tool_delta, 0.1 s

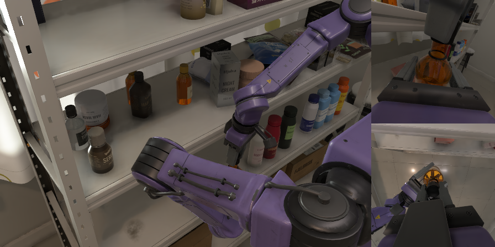R 144 697 723, -9 99 8, 61 -1 79, 31. L 147 782 743, 19 14 97, 98 0 -19, 74. Camera 1605, 0 62 78, 100 0 0

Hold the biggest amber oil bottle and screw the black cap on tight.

R500500502500500500490 L501500500500500500491
